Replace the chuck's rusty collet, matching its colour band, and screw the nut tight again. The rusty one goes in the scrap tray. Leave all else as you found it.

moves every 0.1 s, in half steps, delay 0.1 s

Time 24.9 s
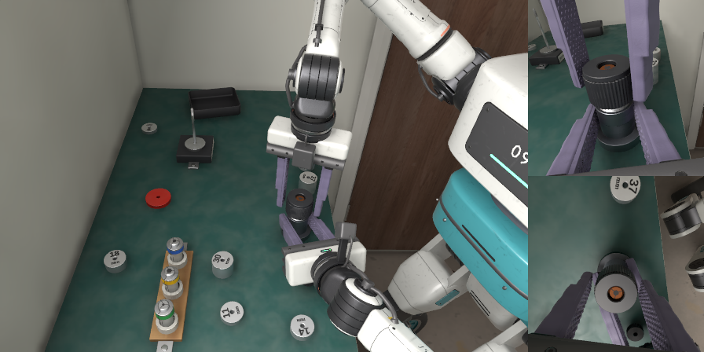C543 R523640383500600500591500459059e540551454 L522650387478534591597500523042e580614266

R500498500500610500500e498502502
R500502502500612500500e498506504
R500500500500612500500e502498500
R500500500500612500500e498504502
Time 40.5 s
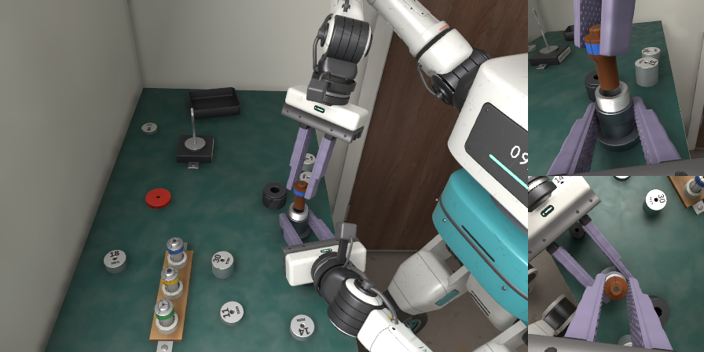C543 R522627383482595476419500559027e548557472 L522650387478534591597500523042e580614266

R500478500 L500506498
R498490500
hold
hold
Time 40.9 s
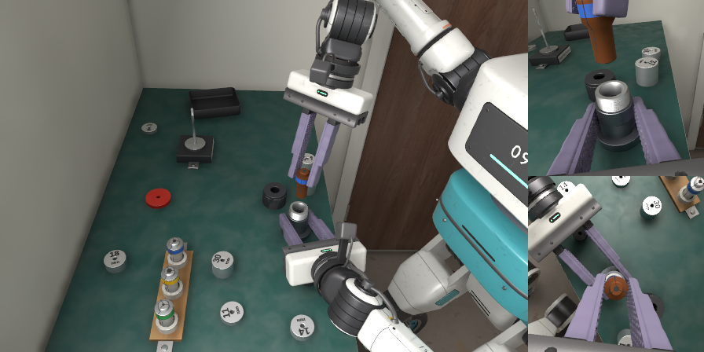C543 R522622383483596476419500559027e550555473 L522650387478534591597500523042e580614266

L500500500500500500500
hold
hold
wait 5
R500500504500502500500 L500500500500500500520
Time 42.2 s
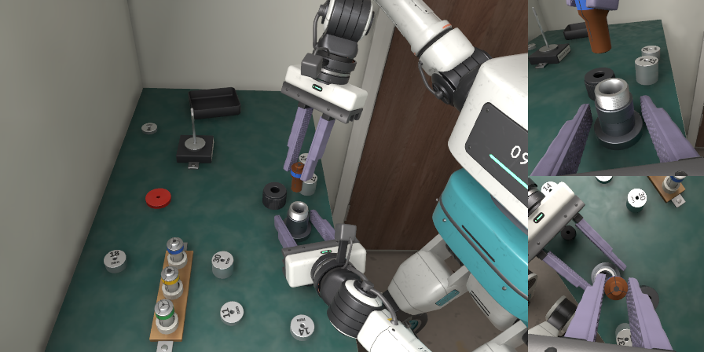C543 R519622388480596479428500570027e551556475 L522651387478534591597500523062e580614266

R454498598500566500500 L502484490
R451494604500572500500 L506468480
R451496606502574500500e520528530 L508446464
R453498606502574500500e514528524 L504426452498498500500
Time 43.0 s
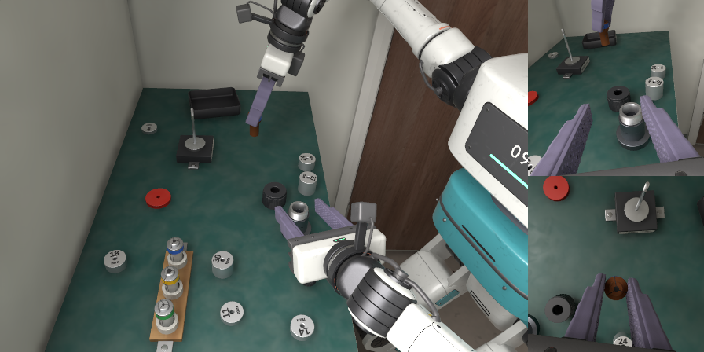C543 R499623432472596507526501597027e561567489 L519628372473540588596500529062e585596256

R457510606502574500500 L416450452480478492500
R457510606502574500500e492504496 L402476456480476492500
R457512606502574500500e488500492 L396506461480476492500
R457514604502574500500e484496488 L398528467482478492500
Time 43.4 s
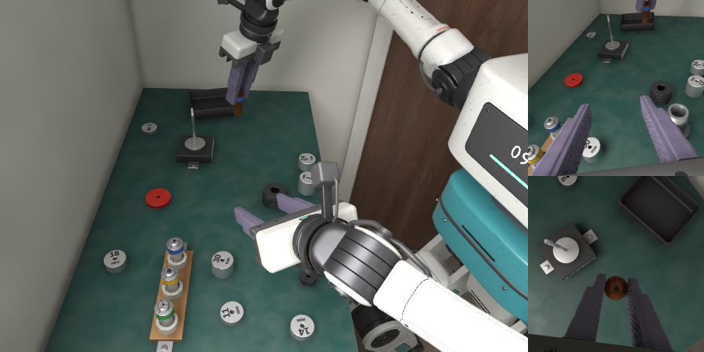C543 R489625455480596521573500568027e560569489 L500619362463554575590500545056e583578261

R459516602502572500500 L408540474484480492500
R458518598502570502500 L422546480488484494500
R462516590502564502500 L438544484490488496500
R468514578502556500500 L452538488492490496500
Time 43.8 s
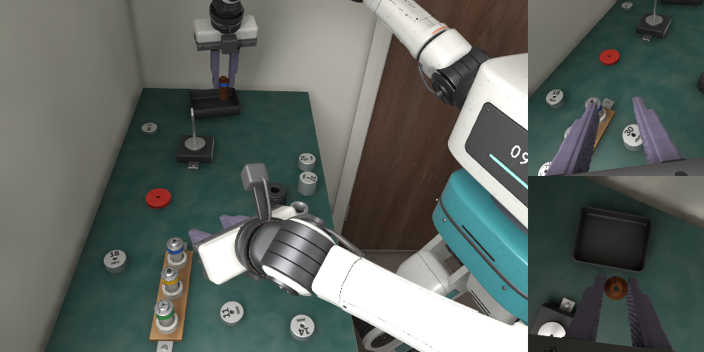C543 R480629477494596528598500521027e556568485 L482628357458564564583499556044e574576272

R472512562502546502500 L466524492
R476510550502538502500 L478516496498496498500
R484506534502526502500 L488508498498496500500
R490502522502516500500
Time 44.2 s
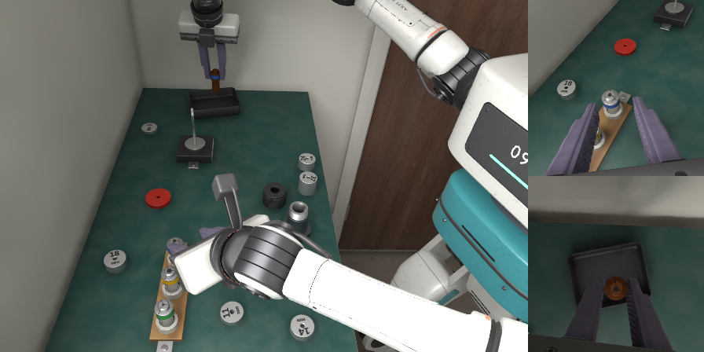C543 R475632490504596529599500488027e548567479 L475633355457567560581499559044e570579279

R494500512500508500500
hold
hold
hold
R500514502 L492508506
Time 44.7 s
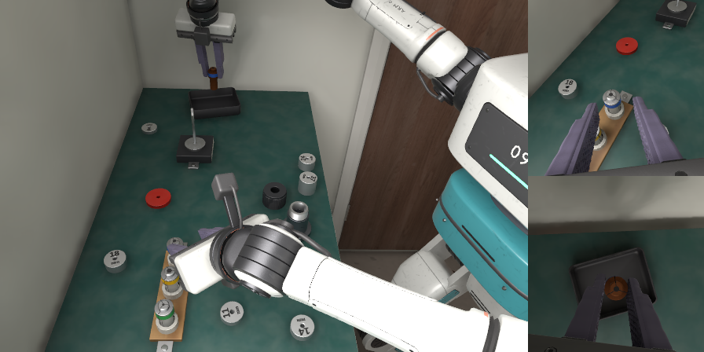C543 R474632492505596529599500483027e546567476 L475633356456567560580500560044e570579279

R498528506 L482520514
R498542506 L474532522
R498544502 L472536528
R500540500 L476534528
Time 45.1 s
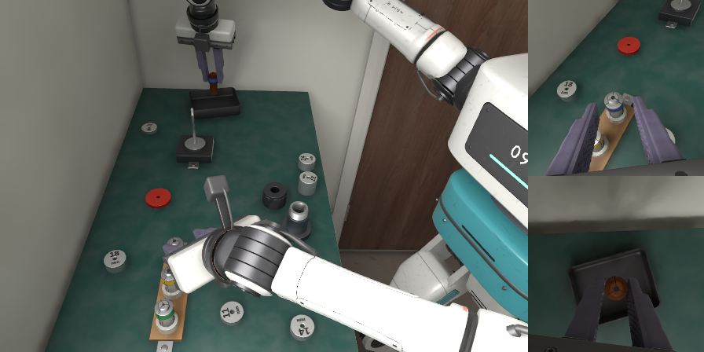C543 R474638493505596529599500483027e545569477 L472637358456567560580500559044e568582283

R500532500 L480526524
R500522500 L486518518
R500516500500502500523 L490514512500500500460
R500508500 L494506506500500500460
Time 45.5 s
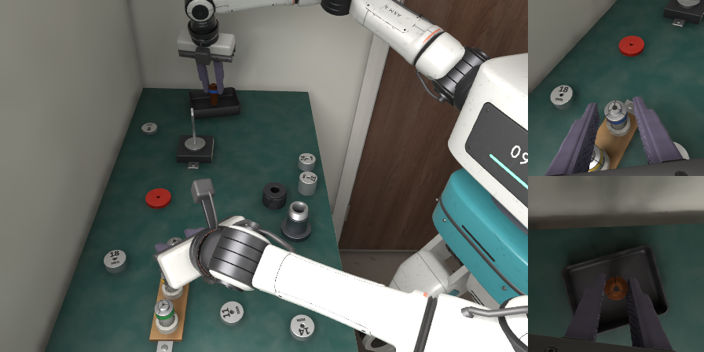C543 R473645493505596529599500483027e545572477 L467643363456567560580500559044e564588291

R500502498500498500500 L498502502500500500460
R500502498500498500500
R500502500 L500502498500500500473
hold
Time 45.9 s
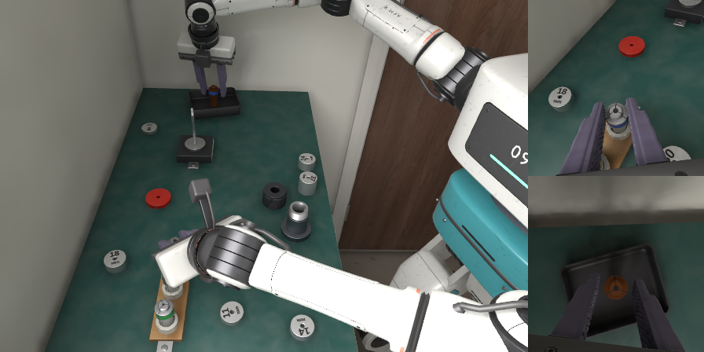C543 R473646493505596529599500483050e545572477 L466643364456567560581500559027e564589293

hold
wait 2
R500484500 L500486500
R500464500 L500470500
R500444498 L500450500e504464502
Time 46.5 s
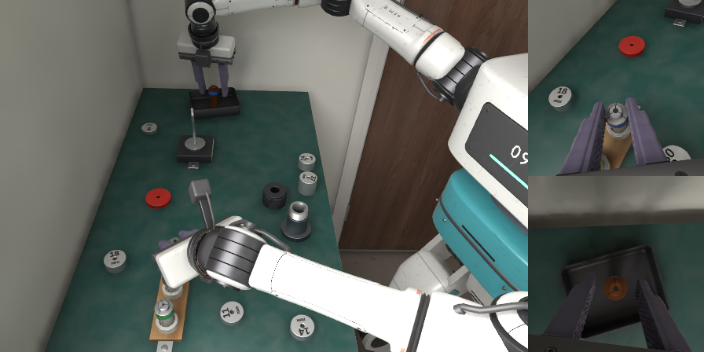C543 R473645493505596529598500483050e545572477 L466643364456567560581500559027e564589292

R500434500 L502440500
R500436500 L508436502500504502500
R500448500 L520438500500508502500
R500462500 L546448500500518500500
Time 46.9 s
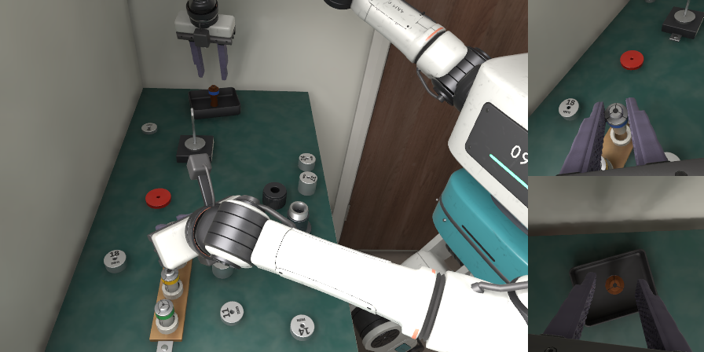C543 R473632493505596529599500483050e545567476 L467631364456567560581500559027e565581292

R500476500 L572458500500530500500
R500488500 L592470500500542500500
L604478501500548498500
L608486503502554498500
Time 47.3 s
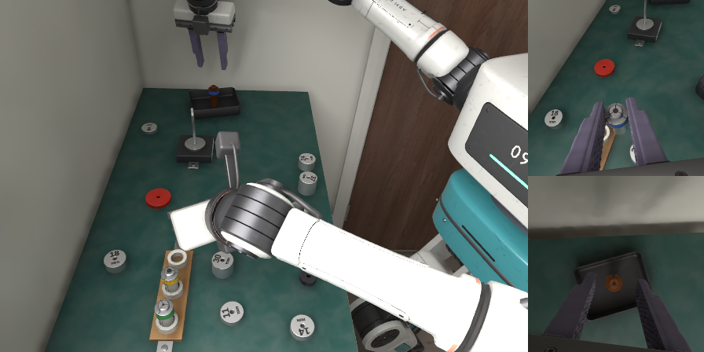C543 R473626493505596529599500483050e545565475 L481622364469567567591501541027e569577283

L608492505500558498500
L598502508500560498500
L586512510500558498500
L568518512502550498500
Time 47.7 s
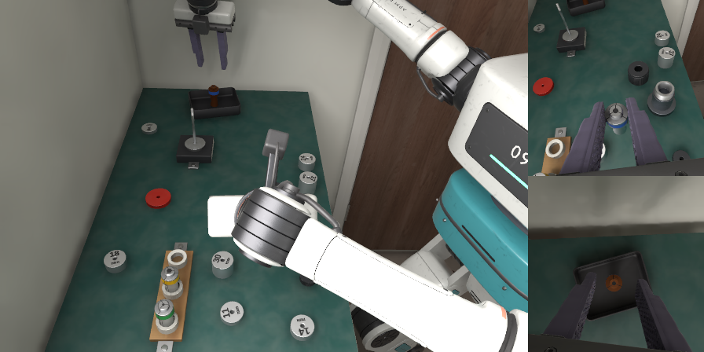C543 R473626493505596529599500483050e545565475 L504620365499567574600500501027e570580279

L552520510500542500500
L536514508500532500500
L522510506500520500500
L510506502500510500500
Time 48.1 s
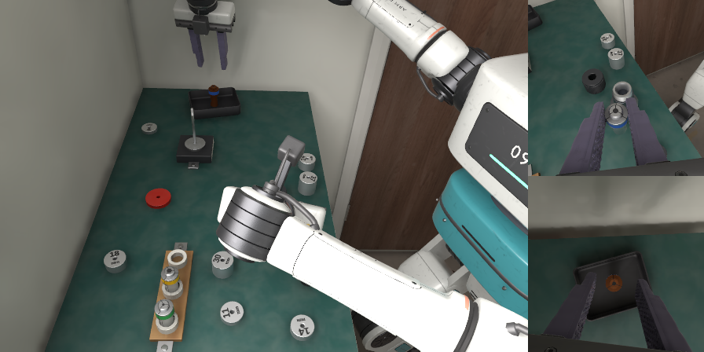C543 R473626493505596529599500483050e545565475 L515623367523567571595500469027e567584285

hold
hold
L506500514e500490502
L512500532
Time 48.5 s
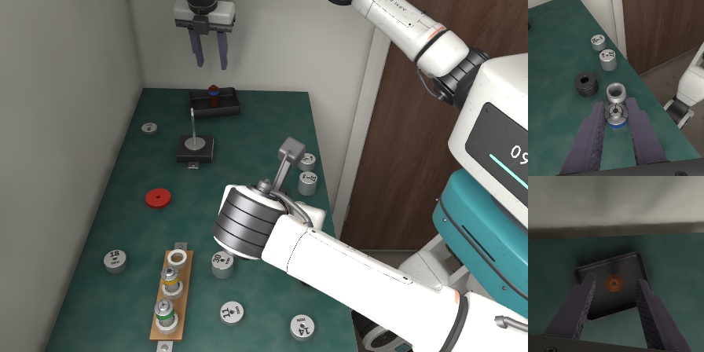C543 R473626493505596529599500483050e545565475 L517624367526567569594500465027e566585287

L518500550
L522502562
L522504562
L518506552
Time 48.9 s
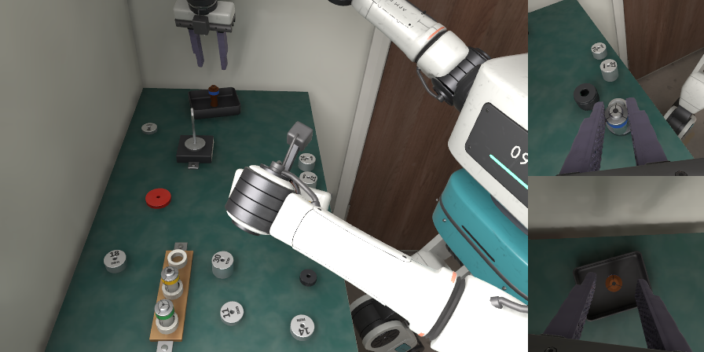C543 R473626493505596529599500483050e545566475 L520625377526567569594500465027e565583289

L512514536
L508526520
L504532508
L500532502
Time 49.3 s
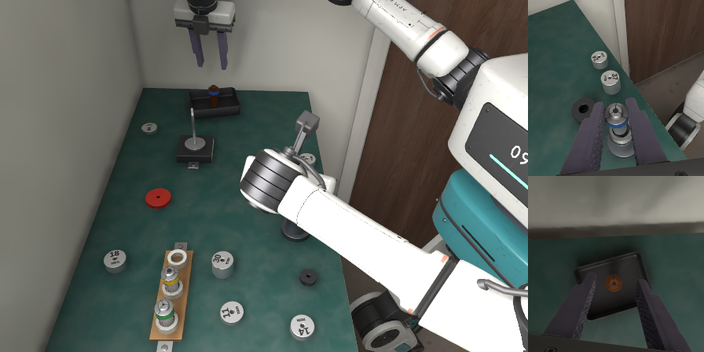C543 R473626493505596529599500483050e545565475 L523628386526567569594500465027e564585292

L500534498
L500538500
L500530500
L500520500
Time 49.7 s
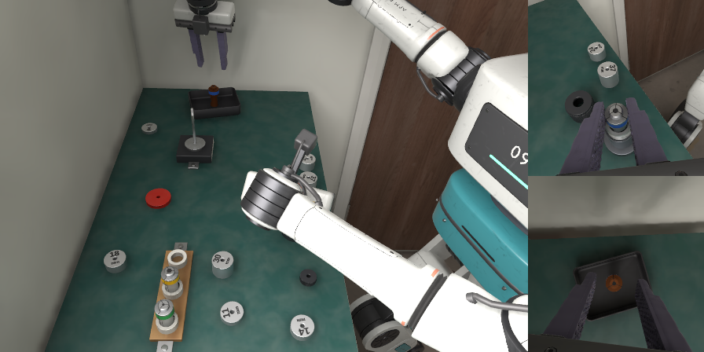C543 R473626493505596529599500483050e545565475 L523636386526567570594500465027e564589291

L500510500
hold
hold
L500500500500500500500
hold
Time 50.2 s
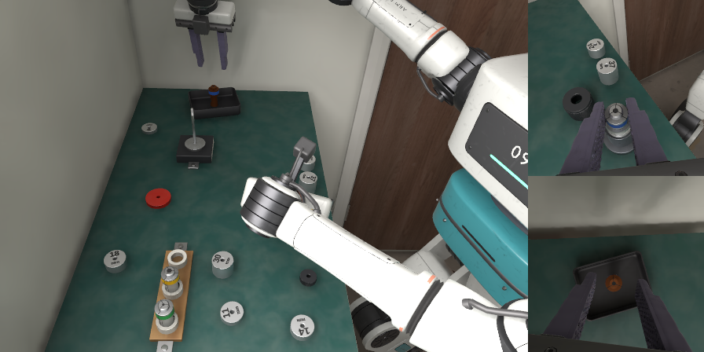C543 R473626493505596529599500483050e545565475 L523637386526567570594500465027e564590291

hold
hold
R506498482498490500520 L500504500500500500539
R514498462496476500500 L500508500498500500500
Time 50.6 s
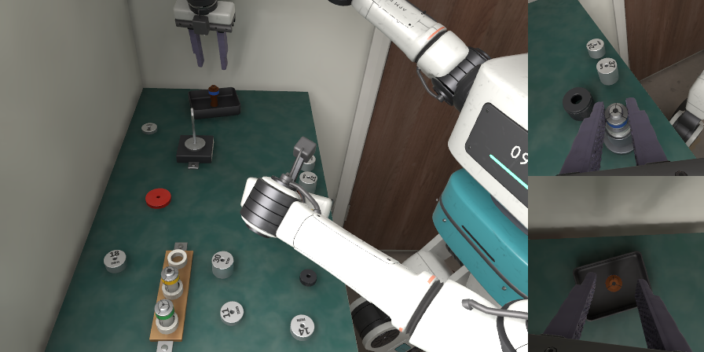C543 R474626493505596529599500484050e545566475 L523637386526567570594500465027e564590291

R522496440494460500500
R530496420492448500500 L500510500500498500500
R536494404490440500500 L500508502506490498500
R539494398490434498500 L500514502512480496500
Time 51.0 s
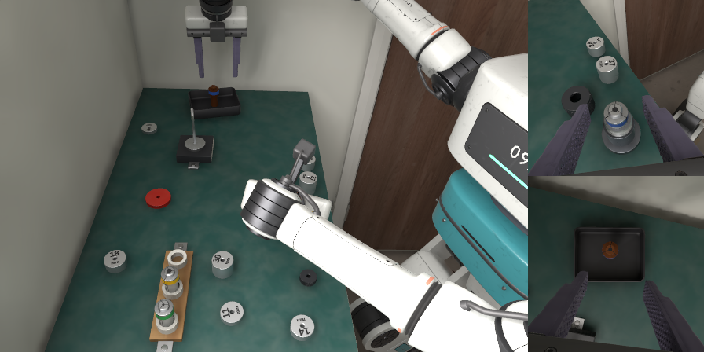C543 R479626478496597525599500516070e553565482 L523639386525566570594500467066e564591291

R541498394490432494500 L498524502522468496500
R543502394490434494500 L496532504528456496500
R543504394490434492500 L494534502530454496500
R543504394492432492500 L496530502530456498500
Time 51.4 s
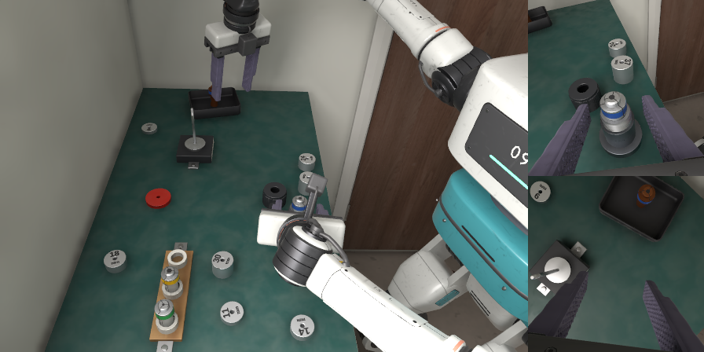C543 R488625455488598514579500562070e558567487 L523645387506553585600500493066e569599278

R543508394494432490500 L494524500526462502500
R545510394494434490500e482492484 L496518500520470502500
R545512396494434490500 L496514500514480502500
R545514398494434490500 L496510500510486502500
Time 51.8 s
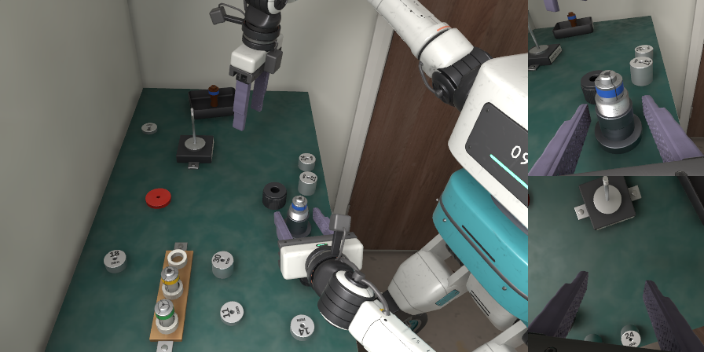C543 R498627432490599505539499592070e557565485 L522650387483537591598500518066e578610267

R545516400496434488500 L498504498
R544518404498438488500
R538520416498446490500
R532524430498454492500
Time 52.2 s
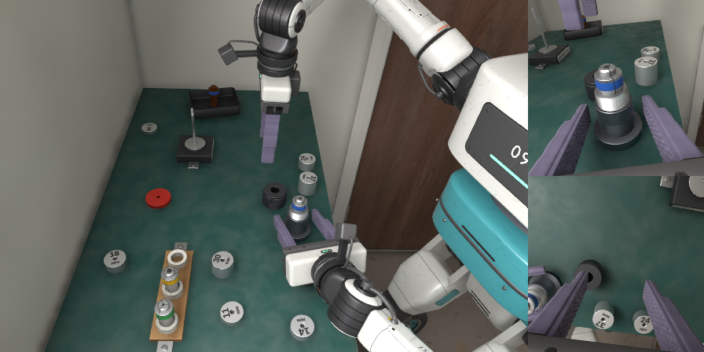C543 R508630412497600501492499600070e550560477 L522650387479534592597500523066e580613266

R520536454498470496500
R510544476500484498500
R504538492
R502526498
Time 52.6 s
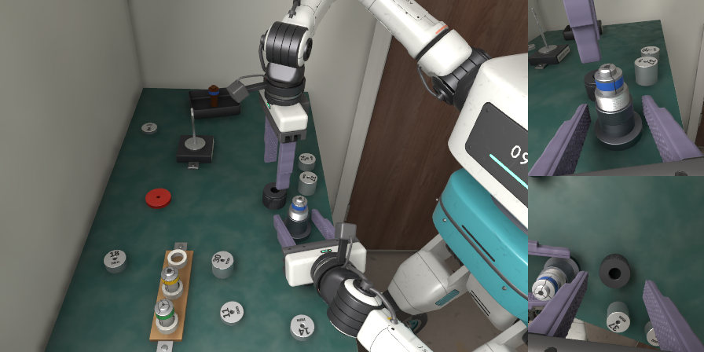C543 R512638403500600501472499596070e545559470 L522650387479534591597500523066e580613266

R500512500
hold
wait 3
R498500500
hold
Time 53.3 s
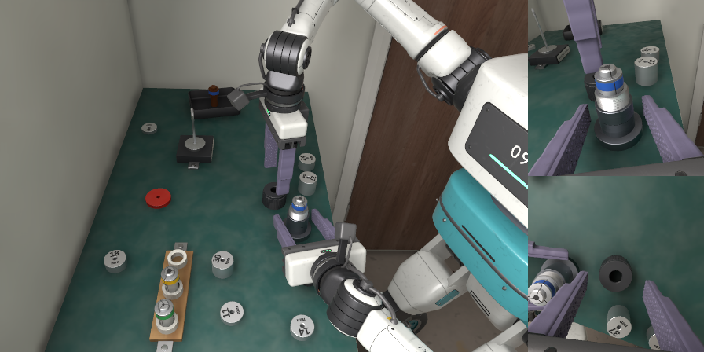C543 R512641403500600500472499596070e544560470 L522650387479534591597500522066e580613266

hold
hold
R500512500500500500497
R500526500
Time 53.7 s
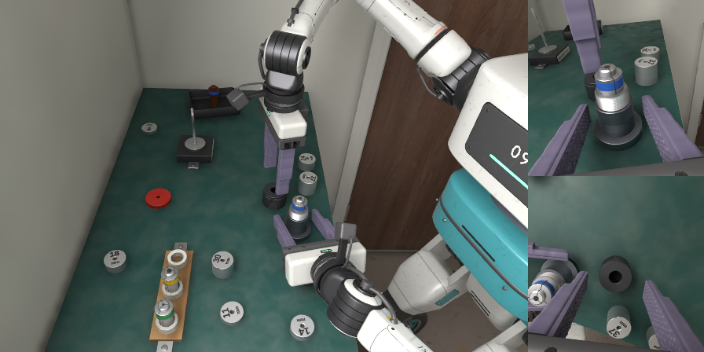C543 R512641403500600500472500596070e544560470 L522650387479534591597500522066e580613266

R500538500
R500544500
R500544500498500500500
R500536500e492520502
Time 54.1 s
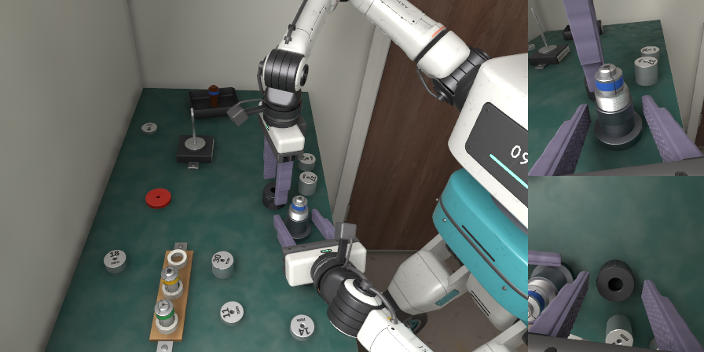C543 R512649403500600501472500596067e543562469 L522650387479534591597500522066e580613266

R500526500
R500518500500500500460 L500500500500500500460
R500510500500500500460 L500500500500498500460
R500504500500500500460 L500502500500498500460
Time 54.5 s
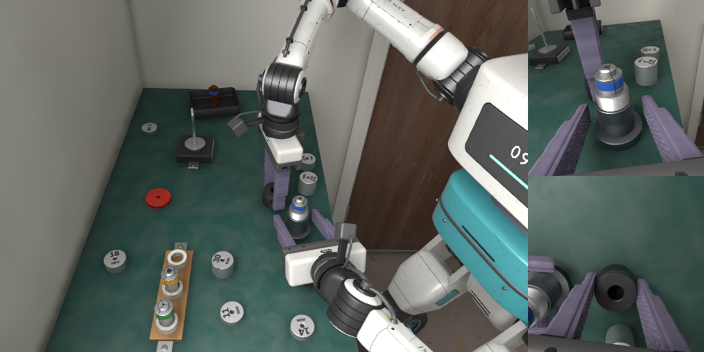C543 R512654403500600500472500596049e541564469 L522650387479534591597500523066e580613266

R500504500500500500490 L498502500
R500504500500498500490 L498500500500500500460
R500504500500500500490 L500498500500500500460
R500504500500500500500 L500498500500500500490
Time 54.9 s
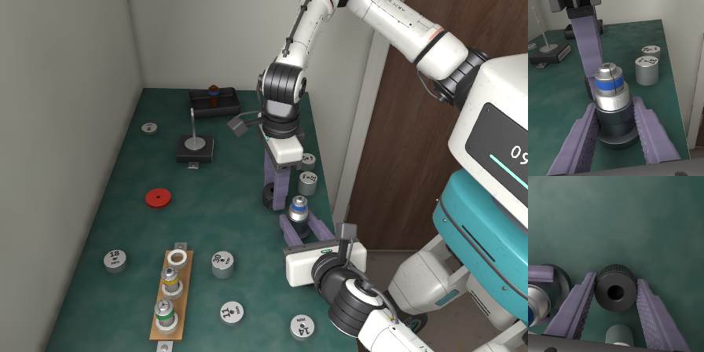C543 R512654403500600500472500596049e541564469 L522651387478534591597500523042e580613266

L500498500500500500490
L500498500500500500490
hold
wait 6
R500488502
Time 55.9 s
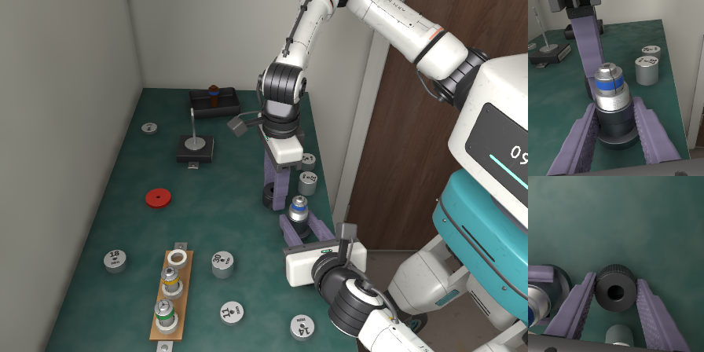C543 R512654403500600500472500596049e541564469 L522651387478534591597500523042e580613265

R500468502
R500440500
R500420498
R502414496500498500500
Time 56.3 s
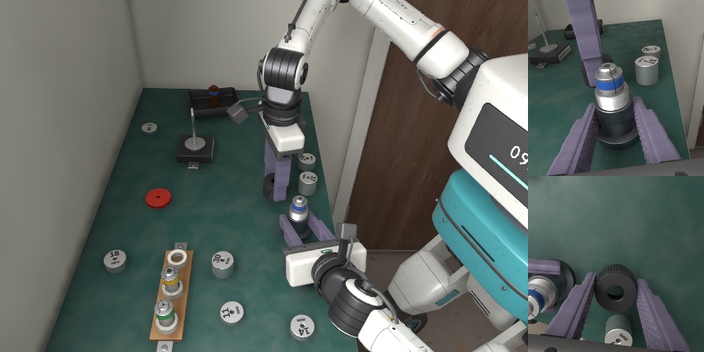C543 R512646403500600500472500596049e543562470 L522651387478534591597500523042e580613265

R506420492502492500500
R514434476502476500500
R522452458500460500500
R528474446500446500500
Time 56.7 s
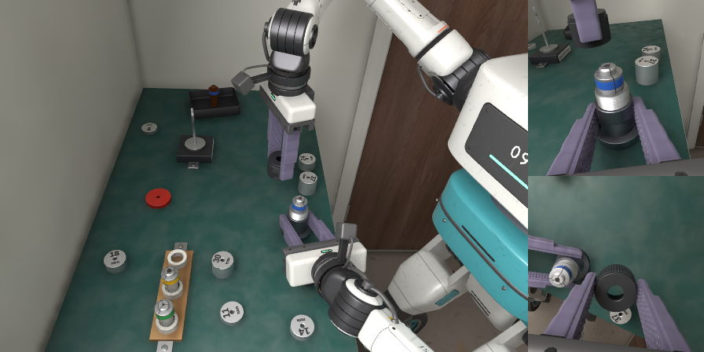C543 R514630399500600500460500592049e545556468 L522651387478535591597500523042e580613265

R532490440500440500500
R528500444500446500500
R524502454498456500500
R518500468498470498500e486504480
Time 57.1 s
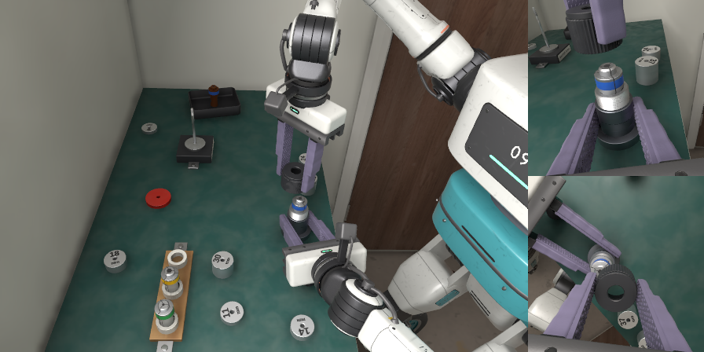C543 R520628387500600501427499568049e542553460 L522651387478535591597500523042e580613266

R512500480500480498500
R506500490500490500500
hold
hold
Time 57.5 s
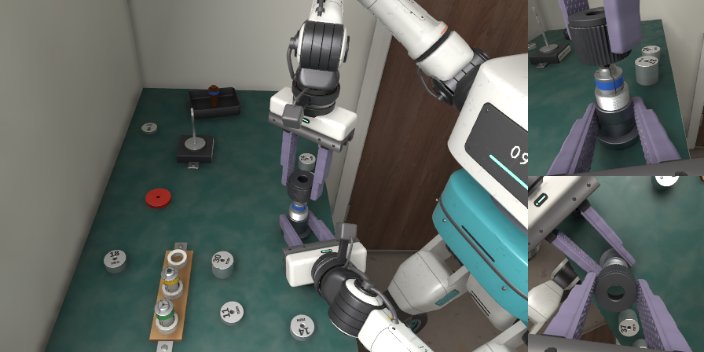C543 R523628383500600500418500558049e540553456 L522651387478535591597500523042e580613265

hold
R500510502
R500524504
R500532502
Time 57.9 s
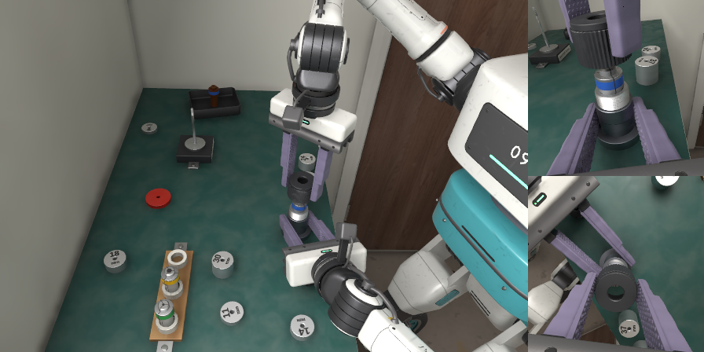C543 R523630384500600500419500558049e540553456 L522651387478535591597500523042e580613265

R500532500
R500530500
R500524500
R500516500
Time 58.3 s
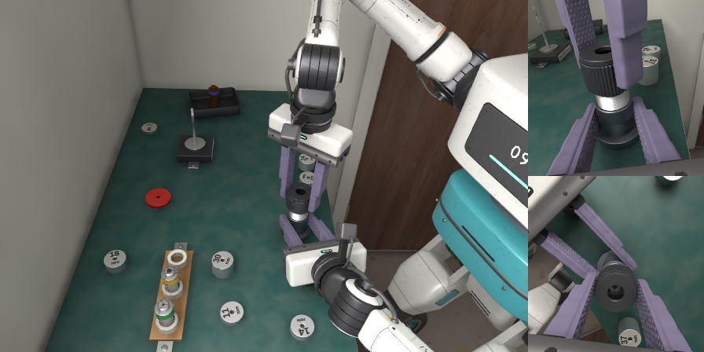C543 R522637384500600500419500558049e538555456 L522651387478535591597500523042e580613265

R500512500
R500510502
hold
hold
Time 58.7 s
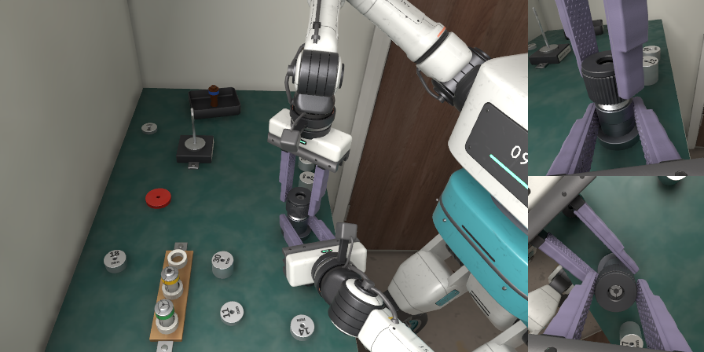C543 R523639383500600500419500558049e538556456 L522651387478534591597500523042e580613266

R500506504500518500500
R500506504500542500500
R500506504502572500500
R500506504502596500500
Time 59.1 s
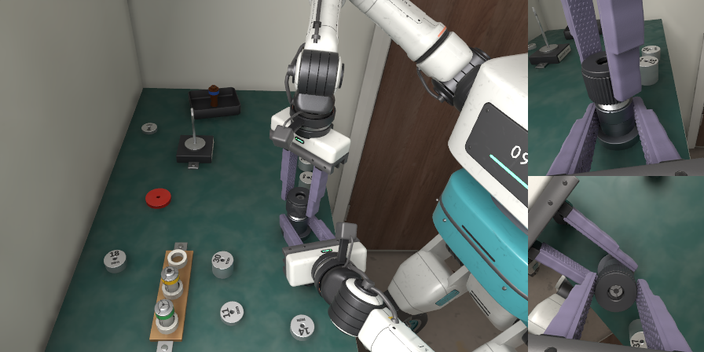C543 R523639384500600499433501574049e538555456 L522651387478535591597500523042e580612266

R500506504500606500500
R500506504500608500500e508484492
R500506502500608500500e498500498
R500506502502608498500
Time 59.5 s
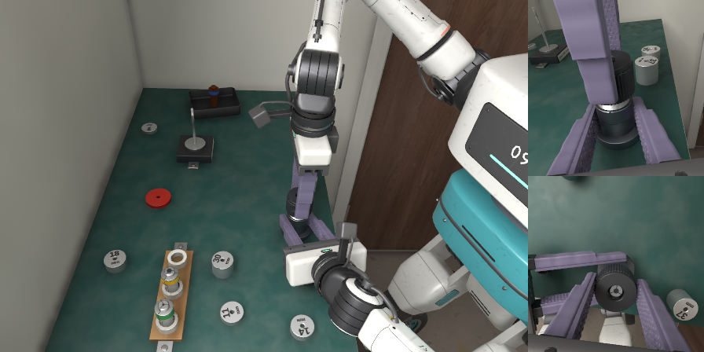C543 R523639384500600499504501600049e541551454 L522651387478535591597500523042e580612266

R500506502500608498500e498504500
R500506502500608500500e500504502
R500506502500608500500e498504500
R500506502500608500500e500500500
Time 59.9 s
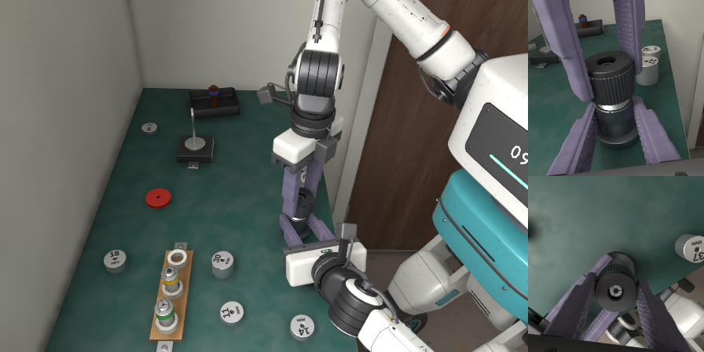C543 R523639384500600500574500567049e540551454 L522651387478534591597500523042e580613266

R500506502500608500500e498504502
R500506502500608500500e498502500
R498506502500608500500e498504502
R498506502500610500500e498502502
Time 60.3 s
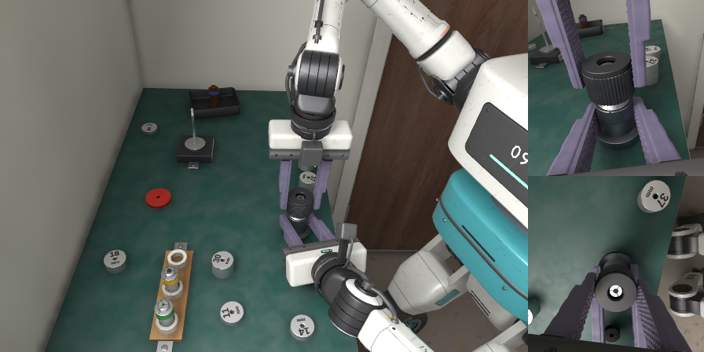C543 R523639384500600500600500494049e540551454 L522651387478534591597500523042e580613266

R498506502500610500500e502498500
R498506502500608500500e500500500
R498506502500608500500e500502500
R498506502500608500500e498504502
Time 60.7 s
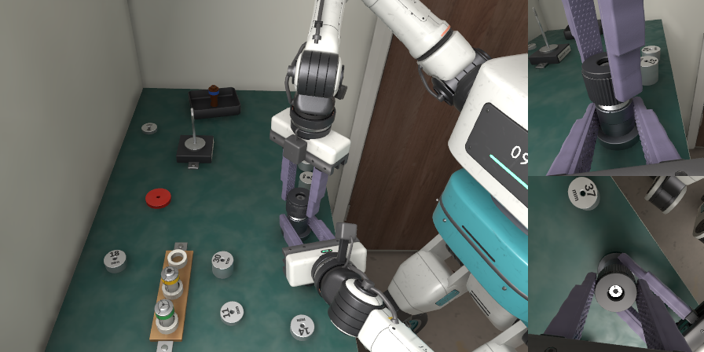C543 R523639384500600500565500424049e540551454 L522651387478535591597500523042e580613266

R498506502500608500500
R498506502500608500500e498502502
R498506502500608500500e498504502
R498506502500608500500e496508504
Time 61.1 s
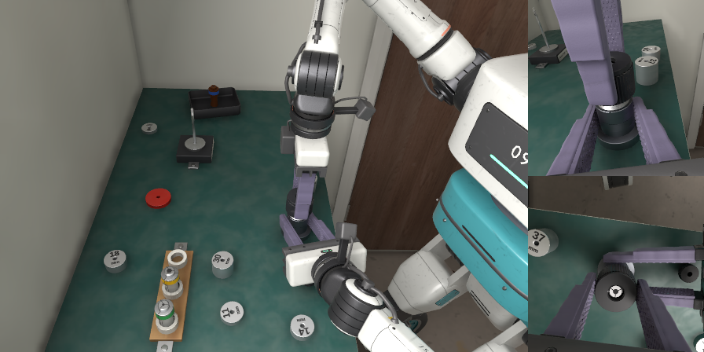C543 R523639384501600500490500400049e540551454 L522651387478535591597500523042e580613266

R498506502500610500500e500502500
R498506504500610500500e498506502
R498506504500608500500e500500500
R498506504502600500510
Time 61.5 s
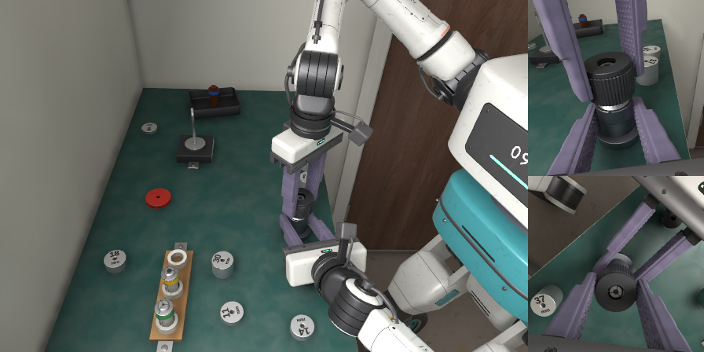C543 R523639384501600499421500438049e540551454 L522651387478535591597500523042e580613266

R498506504502564500500
hold
hold
R500500500500500502500
